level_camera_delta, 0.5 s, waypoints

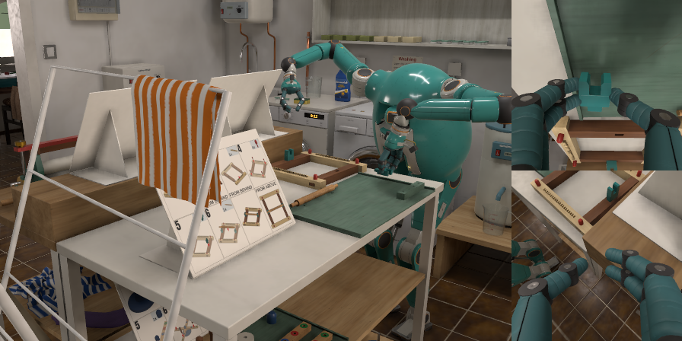R 166 384 2251, 6 75 -66, -100 0 -10, 20, tips 0 -19 145, 12 18 146, -12 18 146. L 464 517 1754, -20 96 20, -71 0 -70, 31, tips 0 22 144, 12 -25 146, -12 -26 146. Base. Camera 577, 0 29 96, 100 0 0

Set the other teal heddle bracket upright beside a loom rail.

R500500500500500500500t500500500i500500500m500500500 L487431507491542494485t500470486i500525491m500526491 B500500500
